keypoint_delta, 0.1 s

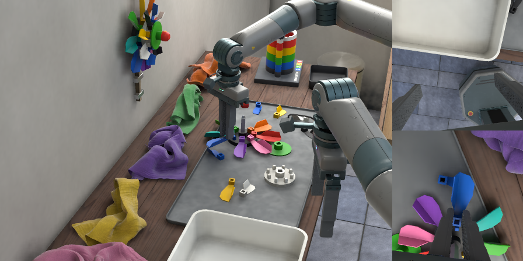R 92 993 1673, 0 100 0, -63 0 77, 15. L 258 821 1074, 0 100 0, 3 0 100, 128. Camera 1048, 0 51 86, 100 0 0

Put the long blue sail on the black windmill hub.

R515501516488500510508500488 L500500500500500500501500500
